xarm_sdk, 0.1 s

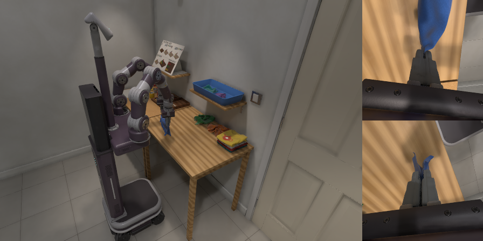R 349 -27 147, -1 5 -100, -96 29 2, 7. L 409 174 147, -3 -3 -100, -96 29 2, 2. Base. Camera -294 -1190 951, 48 72 -50, 84 -54 2
right.set_servo_cartesian([349.4, -27.1, 147.0, 178.8, 2.4, -107.1])
right.set_gripper_position(63)
left.set_servo_cartesian([409.2, 173.7, 147.3, 178.7, -2.3, -106.9])
left.set_gripper_position(20)
base.move(0.0, 0.0, 0.0)

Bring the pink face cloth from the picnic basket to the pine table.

right.set_servo_cartesian([350.6, -33.0, 143.2, 177.4, 1.8, -100.1])
right.set_gripper_position(61)
left.set_servo_cartesian([385.7, 174.7, 143.6, 177.0, -2.4, -100.1])
left.set_gripper_position(38)
base.move(-0.1, 0.0, 0.0)
